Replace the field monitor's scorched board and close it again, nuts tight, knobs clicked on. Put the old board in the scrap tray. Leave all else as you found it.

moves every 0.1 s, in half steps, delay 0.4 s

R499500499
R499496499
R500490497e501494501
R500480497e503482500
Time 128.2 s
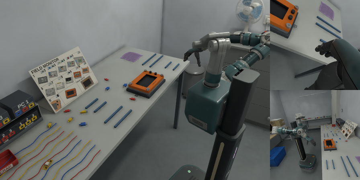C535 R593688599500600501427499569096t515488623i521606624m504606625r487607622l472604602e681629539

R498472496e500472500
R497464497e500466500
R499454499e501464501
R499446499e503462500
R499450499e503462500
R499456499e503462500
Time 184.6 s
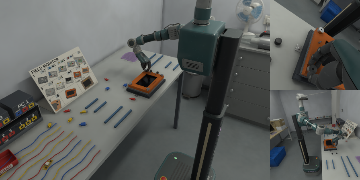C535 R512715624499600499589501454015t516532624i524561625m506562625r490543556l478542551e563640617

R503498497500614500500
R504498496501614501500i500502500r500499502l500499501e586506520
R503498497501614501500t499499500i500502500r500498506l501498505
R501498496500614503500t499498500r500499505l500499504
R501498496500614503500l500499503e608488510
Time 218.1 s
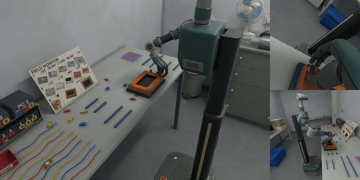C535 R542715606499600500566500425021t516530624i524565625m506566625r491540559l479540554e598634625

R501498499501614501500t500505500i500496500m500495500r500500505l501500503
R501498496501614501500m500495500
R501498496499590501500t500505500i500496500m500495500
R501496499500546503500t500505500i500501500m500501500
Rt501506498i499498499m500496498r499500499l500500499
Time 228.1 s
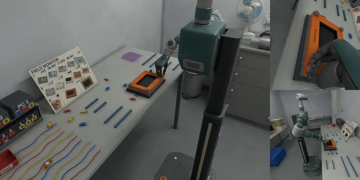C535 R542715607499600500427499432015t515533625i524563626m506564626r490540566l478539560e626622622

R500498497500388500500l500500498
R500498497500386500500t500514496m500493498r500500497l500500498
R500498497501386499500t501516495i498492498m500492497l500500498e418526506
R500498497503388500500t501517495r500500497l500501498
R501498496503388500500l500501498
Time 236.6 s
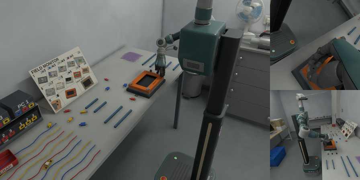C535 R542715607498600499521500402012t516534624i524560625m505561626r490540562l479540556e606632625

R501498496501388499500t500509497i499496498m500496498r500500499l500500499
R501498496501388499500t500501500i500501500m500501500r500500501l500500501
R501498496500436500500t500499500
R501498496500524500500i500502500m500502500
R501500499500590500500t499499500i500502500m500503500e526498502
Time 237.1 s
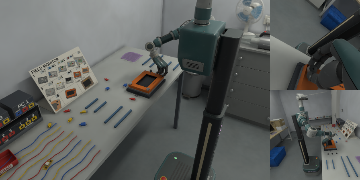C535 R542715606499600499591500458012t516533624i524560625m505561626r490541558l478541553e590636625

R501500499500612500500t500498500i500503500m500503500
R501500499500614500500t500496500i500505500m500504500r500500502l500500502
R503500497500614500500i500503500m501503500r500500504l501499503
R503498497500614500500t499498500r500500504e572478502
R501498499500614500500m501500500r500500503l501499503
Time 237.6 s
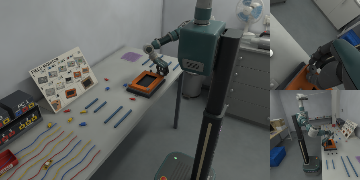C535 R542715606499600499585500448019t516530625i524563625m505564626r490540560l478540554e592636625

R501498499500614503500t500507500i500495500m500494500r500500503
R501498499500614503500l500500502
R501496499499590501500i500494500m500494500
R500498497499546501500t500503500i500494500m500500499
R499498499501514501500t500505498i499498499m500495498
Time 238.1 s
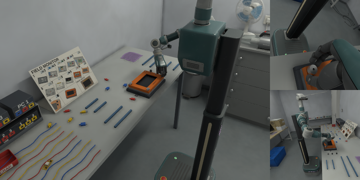C535 R542715607500600500510500400025t515527625i524566625m506567626r490540564l479539558e611631624

Rt501512496i498496498m500492497r500500497l500500498
Rt501515495i498495497m500491496l501500497
R500498497500476500500t501516495i498492497m500490496r500500497
R497498497500432500500t501517494i498491497r500500497l501501497e451522509
R497498497500400500500t501514495i499493498m499491496r500500497
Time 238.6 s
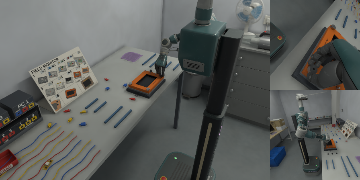C535 R543715607499600500460500408015t515532625i524561626m506563626r490540566l479539560e619627623

R497498497500388500500t500513496i499495499m499492497r500500497l500500498
R498498496500386500500t499514496i499493498r500500497l500500498
R500498494500386500500t498516495i499492498m500491497l500500498e425520501
R500498494500386500500t498517494i499491497r500501498l500501498
R500498494501386499500i498492497r500501498l500501498
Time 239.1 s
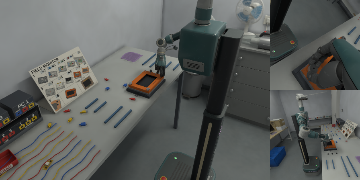C535 R542715607499600499521500402013t517534624i524561625m506562625r490540560l479540555e606633625

R500498494501386499500t499509497i499497499m500496498r500500499l500500499
R503498494501386499500t501500500i500501500m500500499r500499501l500499501
R503498494501436499500t500499500i500501500m500501500
R503498497500524500500t500499500i500502500m500502500e503494503
R503500497500588500500t499499500i500502500m500502500
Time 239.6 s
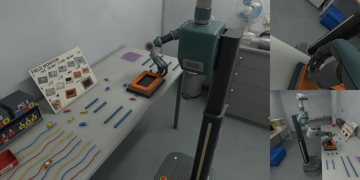C535 R542715606499600499595501467013t517533624i524560625m506562626r490541557l478541552e590637624

R501500499500610500500t499498500i500503500m500503500
R501500499500612500500t499496500i500504500m500503500r500500502l501500502
R501498499500614500500t498496500l501500504
R503498497500614500500t498498500m501501500r500501504e572476502
R503500497501614501500r500500504l500500504
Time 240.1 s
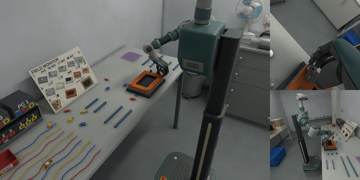C535 R542715606499600499590500457018t517530625i524563625m505564625r491540559l478540553e592637625

R503500497500612503500t499507500i499495500m501495500r499500505
R503498497500612503500
R501498499499588501500t500507500i500495500m500494500
R501498499499546501500t500502500i500499500m500499500
Rt501508498i499497499m499495498r500500499
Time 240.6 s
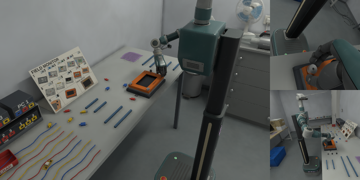C535 R542715607499600500499500400022t515528625i524566625m507565626r490540564l479539559e611631624

Rt502515495i499494498m499492496r500500497l500500498
Rt502516494i499493497m499491495
R500498497501476501500t502513496i499494498m500492497r500500497l501500497
R498498496503432500500t501511496r500500497l501501498
R498498496501400499500l501501498e425534510
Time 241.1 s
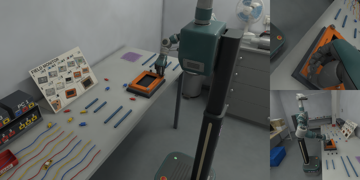C535 R542715607499600499460499409015t515533625i524563626m506563626r490540565l479540559e619627623

R500498497500388500500t501513496r500500497l500500498
R500498497500386500500t501516495i499493498l500500498
R501498496501386499500t500517494m499492496r500501497l500500498
R501498496501386499500t500518494i499492497l500501498e428514501
R501498496501386499500r500501498l500501498
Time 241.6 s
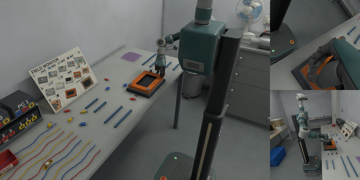C535 R542715607498600499520500402014t516533624i524562625m506562625r490540561l479540555e607633625

R501498496501386499500t500509497i499496499m500496498r500500499l500500499
R501498496501386499500t501500500i500500501m501500500r500499501l500499501
R503498497501436499500t500499500i500501500m501501500
R503498497501524499500t500499500i500502500m500502500
R503500500500588500500t499499499i500502499m500503500
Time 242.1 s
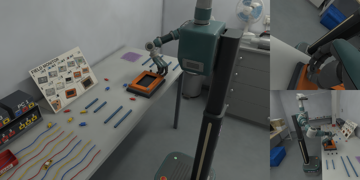C535 R542715606499600499591501458013t516533624i524562625m506562625r490541557l478541552e590637625

R503500500500612500500t500498499i500503500m500503500e541494503
R501498499500614500500t500497500m500503500
R500498497500614500500r500500502l501500502
R503498497500614500500t499498500r500500503
R503498497500614500500
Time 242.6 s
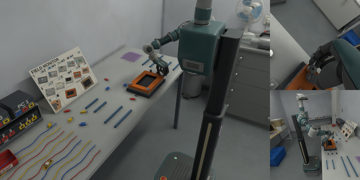C535 R542715606499600499585500448020t516530624i524565625m506565625r490540558l478540553e593637624

R501498499500614503500t499505500i500496500m500495500r500501506l500499505e581464496
R501498499500614503500t500505500
R501498499499590501500i500496500m500495500
R500498497499546501500t500504500i500501500m500500499
Rm500500499
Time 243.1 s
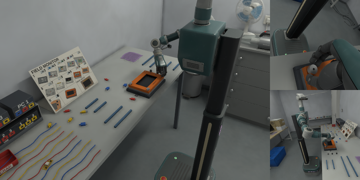C535 R542715607499600500499500400022t515528624i524565625m506566625r490540563l479540556e611632624

R499500499501502501500t500499500i499500500m500498499
Rt500505498i499496499m500495499r500500499l501500499
Rt501512496i499492498m500492498r500500497l501500497
R500498497500476500500t501517494i499491497m499491496
R500498497500432500500m499491497r500500497l501500497
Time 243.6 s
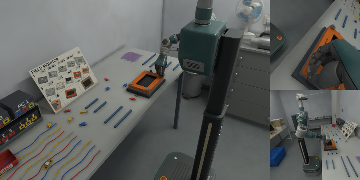C535 R542715607499600499460499408017t515533625i524564625m506565625r490540566l478539560e619627623

R500498497500400500500r500500497e428534510
R500498497501388499500i499493498r500500497l500500498
R500498497501386499500r500500497l500500498
R501498496501386499500r500500497l500500498
R501498496501386499500e432516500
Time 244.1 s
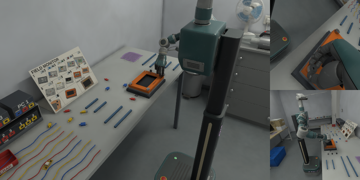C535 R542715607498600499500499400013t516534624i523561625m505562625r490540562l479539556e611632624

R501498496501388499500r500501498l500501498
R501498496501388499500t500508498i500497499m500496499r500500499l500500499
R501498496500388500500t500501500i500501500m500501500r500500501l500500501e462496500
R501498496500436500500t500499500e473480505
R501500499500524500500i500502500m500502500
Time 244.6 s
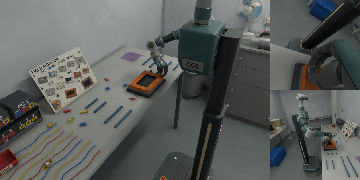C535 R542715606499600499581500441013t516533624i523561625m505562625r490540559l479539553e593637624

R501500499500590500500t499499499i500502500m500503500
R503500500500612500500t500498500i500503500m500503500e541496503
R501498499500614500500t500498500i500501500
R501498499500614500500
R501498499500614500500t500499500i500501500r500500502l500500502
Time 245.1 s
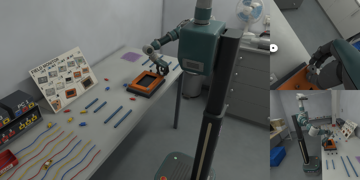C535 R542715606499600499594500466018t516531624i524563625m505564625r490540559l479540554e590636625

R501498499500614500500t500499500r500500503l500500503
R500498497499614501500t499498500m501500500r500500504l500500503
R500498497500616503500i500501500r500500504l500500503
R501498499501616501500t500504501i500497501m501495500r500500504l501499503
R503496497501614501500t500504500
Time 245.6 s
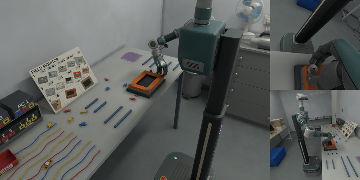C535 R542715607500600500520500402022t516529624i523566625m505566625r491540561l478540555e606632625

R501496496500590503500t500505500i500495500m500494500
R500496497500546503500t500505499i500499499m500500499
Rt500504500
Rt500503499i500497499m499495498
Rt500508497i499493498m499491497r499500497l500501498
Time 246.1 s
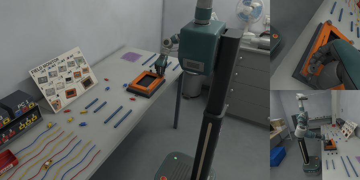C535 R543715607500600500435500424018t515531625i524564626m507564626r491540566l479539559e625622622

R500498497500476500500t500511496i499491498m499490497l500500497
R499498499500432500500t500513496r500500497l501500497
R499496499500400500500t500514495i499492498m500491497r500500497l501501497e440536515
R499494499500388500500t500516494i498492497m500490496r500500497l501501497
R499494499500386500500r500500497
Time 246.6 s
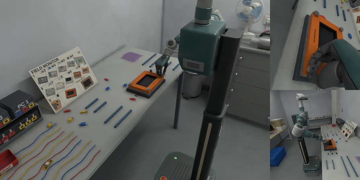C535 R543715607499600500428500431014t516533624i524562625m506563625r490540565l479539558e625622622

R500496497500386500500r500501497l500500498
R498494496501388499500l500500498
R498494496501388499500e424520503
R500496497503386500500i499493498r500501498l500501499
R500498497503386500500
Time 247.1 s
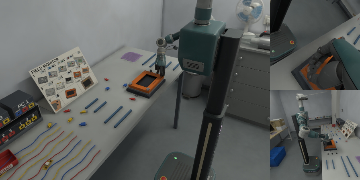C535 R542714607498600499521499402013t516533624i523561625m506562626r490540559l479540554e607632625

R501500496501386499500
R501500496501386499500r499501499l500501499e457498499
R501498496501410499500
R501498496501454499500
hold
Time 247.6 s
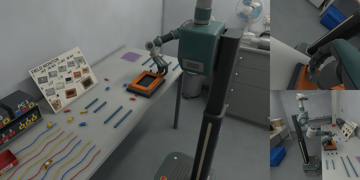C535 R542714606499600499591501458013t515533624i523560625m506562626r490541557l479541552e591636625

Rt500514496i499494498m500492497r500501499
Rt500511497i500495499m500493498
R501496496
R500490497i499496499
R512480508501518501500m500494497e513474509
